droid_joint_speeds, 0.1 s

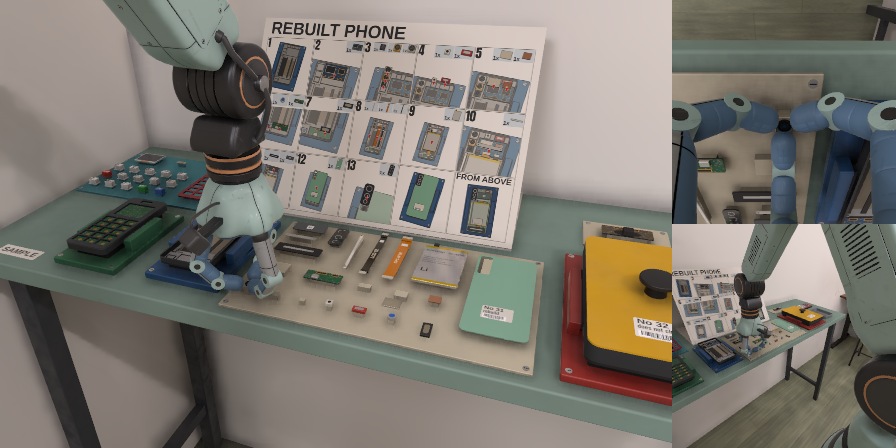R joints 1 18 114 1 37 -66, 416 -8 9, 1 0 -100, 43 90 1, 11, tips 0 -13 132, 12 7 132, -12 6 132. Torso joints 211. Camera -39 -345 397, 79 38 -48, 42 -91 -2

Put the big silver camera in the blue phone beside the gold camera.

[-0.04, -0.11, -0.13, -0.02, 0.23, 0.06, 0.93, 0.000, 0.000, 0.000, 0.000, 0.000, 0.000, 0.000, 0.000, 0.000, 0.000]
